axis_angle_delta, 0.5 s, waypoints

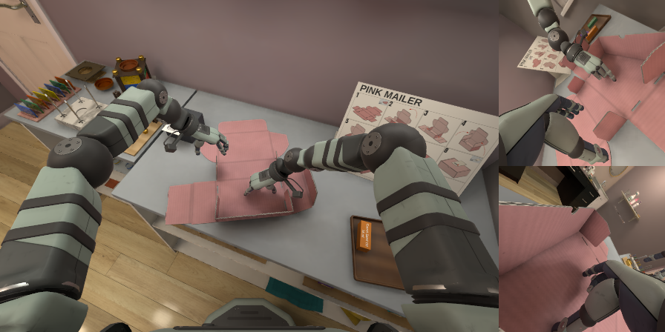R 512 -34 11, 9 2 -100, -9 100 1, 60, tips 13 -11 102, 13 86 105, 5 37 62, -9 34 55. L 602 125 121, 7 5 -100, -9 99 5, 73, tips 13 2 105, 18 -82 106, 3 -85 105, -10 -85 102. Base. Head 0 54. Camera 123 0 711, 58 0 -81, 0 -100 0

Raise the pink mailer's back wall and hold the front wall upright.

right position: -0.2 -0.3 -1.7; rotation: -0.68 0.54 -0.49 1.0; gripper: 4.5; thumb: 0.3 0.5 0.1; index: 0.0 -1.2 0.2; middle: 0.0 0.0 -0.1; ring: 0.0 0.0 -0.1
left position: 0.7 -0.3 -3.7; rotation: -0.85 0.52 -0.01 3.2; gripper: 3.7; thumb: 0.0 -2.0 0.0; index: 0.0 1.6 -0.1; middle: 0.0 2.1 0.0; ring: 0.0 2.1 0.0
base: 0.0 0.0 0.0
